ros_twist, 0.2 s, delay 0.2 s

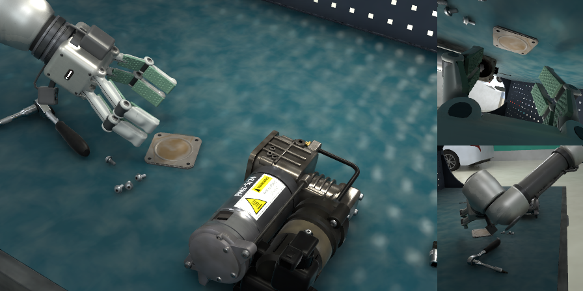R 543 637 64, 77 -30 -57, 37 93 0, 86. Camera 475 -115 576, 17 78 -61, 98 -19 3

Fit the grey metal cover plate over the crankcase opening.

twist: {linear: {x: 0.015, y: -0.011, z: -0.057}, angular: {x: 0.00, y: 0.00, z: 0.00}}
gripper: {position: 0.086}
